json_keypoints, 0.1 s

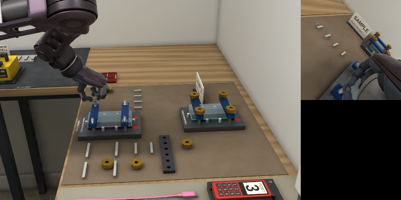R 408 -113 64, 0 0 -100, 98 -21 0, 4, tips 15 26 91, 16 48 92, 6 37 56, -9 35 50, -18 34 45. Base. Camera 191 -968 537, 36 80 -48, 91 -42 -2
{"arm": {"points": [408.5, -113.6, 184.3, 396.5, -110.9, 64.4, 420.3, -115.9, 64.3], "thumb": [14.6, 25.5, 91.0], "index": [15.8, 48.0, 91.6], "middle": [5.5, 36.8, 55.8], "ring": [-8.7, 35.1, 49.7], "little": [-18.1, 33.8, 45.4]}, "base": [0.0, 0.0, 0.000]}

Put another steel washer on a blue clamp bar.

{"arm": {"points": [409.9, -113.5, 184.0, 400.0, -111.2, 64.0, 419.6, -115.4, 64.0], "thumb": [15.4, 30.3, 88.6], "index": [16.4, 44.3, 89.7], "middle": [5.5, 36.8, 56.2], "ring": [-8.8, 35.3, 49.6], "little": [-17.7, 33.8, 45.3]}, "base": [0.1, -0.1, 0.000]}
